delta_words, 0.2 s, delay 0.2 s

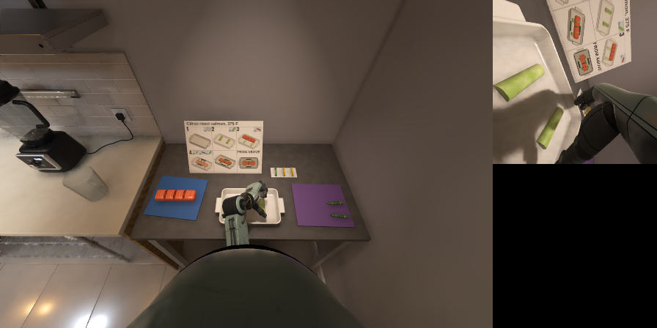R 81 796 431, 60 80 1, 0 -2 100, 115, tips 19 -13 147, 31 125 149, 8 125 149, -14 48 79. Base. Head 0 50. Camera 1724, 0 77 64, 100 0 0

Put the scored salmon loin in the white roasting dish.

R left 47 up 33 away 7 tipleft 7 close 25t500517501i500484501m500486500r500500500 B500500500 E501500
